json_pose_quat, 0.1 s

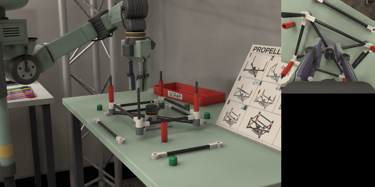R 472 -373 152, 0 1 -100, -20 98 1, 30. Base. Camera -239 -1395 389, 57 80 -21, 81 -58 -3
{"arm": {"position": [0.472, -0.373, 0.152], "rotation": [0.001, 0.102, -0.995, -0.004], "gripper": 0.030}, "base": [0.000, 0.000, 0.000]}

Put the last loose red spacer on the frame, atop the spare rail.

{"arm": {"position": [0.471, -0.427, 0.134], "rotation": [-0.001, 0.167, -0.986, 0.002]}}
